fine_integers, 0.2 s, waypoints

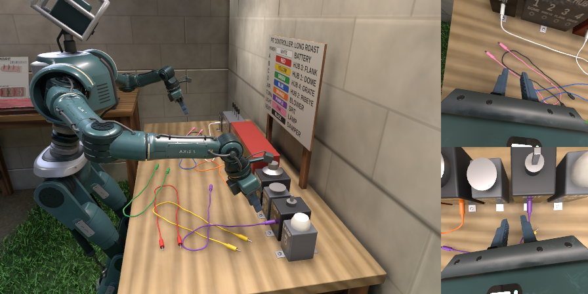R 588 -473 85, 40 8 -91, 21 -98 0, 26. L 437 313 136, 41 0 -91, 0 -100 0, 26. Base. Camera 367 -1172 579, 15 90 -40, 99 -16 1
58797,-47332,8504,-30186,-3179,-6439,2631,43685,31289,13596,30696,50,6544,2635,0,0,0

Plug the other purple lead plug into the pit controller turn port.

56994,-43390,8405,-29152,-6442,-6165,2631,43711,31292,13576,30700,52,6537,2635,2,2,1
